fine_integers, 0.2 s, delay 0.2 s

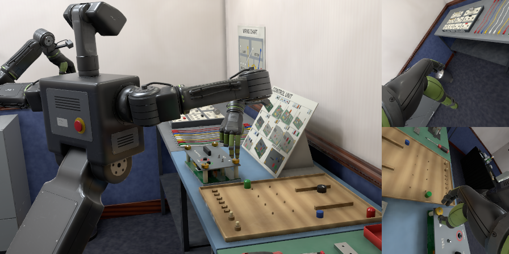R 400 -272 109, -3 4 -100, -91 -40 1, 33, tips 15 23 124, 24 71 126, 7 71 126, -10 40 66, -21 39 59. L 300 501 321, -1 0 -100, -94 -35 1, 96, tips 15 12 123, 21 -106 124, 4 -106 125, -13 -107 122, -28 -104 102. Base. Camera -821 -1066 579, 75 61 -25, 62 -78 -5
40040,-27210,10894,-26188,17063,721,3266,1461,2309,12409,2373,7066,12556,650,7084,12562,-976,4028,6571,-2144,3935,5926,29989,50094,32098,25724,-17937,-41,9600,1506,1199,12309,2109,-10565,12424,399,-10619,12530,-1252,-10690,12154,-2813,-10437,10222,0,0,0

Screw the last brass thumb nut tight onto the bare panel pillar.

40061,-27237,10468,-26350,17178,236,3289,1443,2307,12403,2372,7087,12560,648,7104,12569,-978,4034,6581,-2109,3937,5953,29985,50100,32101,25729,-17940,-30,9600,1506,1199,12309,2109,-10565,12424,399,-10618,12530,-1252,-10690,12154,-2813,-10437,10222,6,0,1
